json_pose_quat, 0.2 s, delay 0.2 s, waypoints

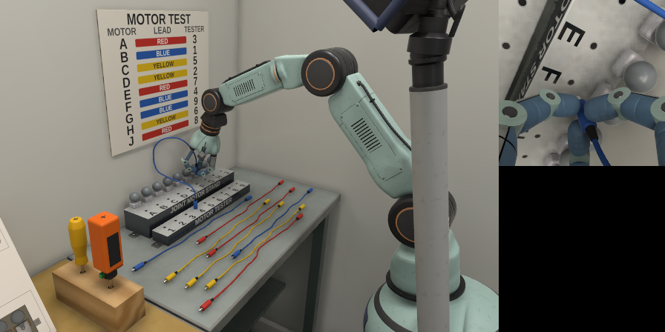R 626 -41 108, 34 -1 -94, 94 1 34, 8, tips 0 -11 143, 12 4 133, -12 4 133. Base. Camera -106 853 587, 48 -79 -37, -85 -53 3
{"arm": {"position": [0.626, -0.041, 0.108], "rotation": [0.124, 0.694, 0.700, 0.118], "gripper": 0.008, "thumb": [0.000, -0.011, 0.143], "index": [0.012, 0.004, 0.133], "middle": [-0.012, 0.004, 0.133]}, "base": [0.000, 0.000, 0.000]}

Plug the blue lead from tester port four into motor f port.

{"arm": {"position": [0.625, -0.041, 0.099], "rotation": [0.125, 0.694, 0.699, 0.118], "gripper": 0.000, "thumb": [0.000, -0.007, 0.141], "index": [-0.002, 0.000, 0.123], "middle": [0.001, 0.000, 0.125]}}
